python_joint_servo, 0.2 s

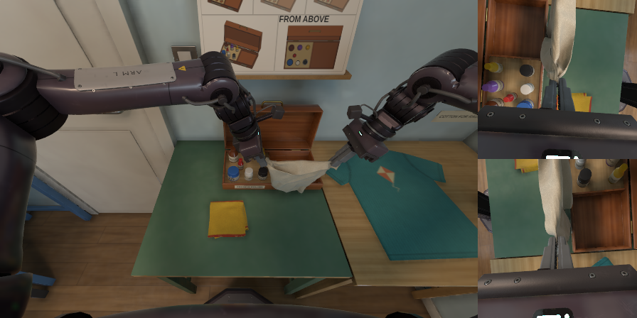R joints 127 64 -125 98 -72 35 37, 485 -288 1030, 0 41 -91, 100 0 0, 3. L joints 108 19 -101 94 -59 21 82, 485 -73 1030, 0 -41 -91, -100 0 0, 3. Torso joints 724. Base. Head 0 48. Camera 137 -2 1432, 66 0 -75, 0 -100 0
right.servo_j([2.212, 1.114, -2.173, 1.715, -1.264, 0.615, 0.637])
right.gripper.move(0.003)
left.servo_j([1.884, 0.336, -1.758, 1.640, -1.027, 0.375, 1.432])
left.gripper.move(0.003)
torso.move(0.724)
base.move(0.000, 0.000, 0.000)
head.move(0.000, 0.838)

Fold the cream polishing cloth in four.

right.servo_j([2.194, 1.185, -2.182, 1.833, -1.253, 0.514, 0.674])
right.gripper.move(0.005)
left.servo_j([1.852, 0.324, -1.769, 1.713, -1.034, 0.300, 1.482])
left.gripper.move(0.000)
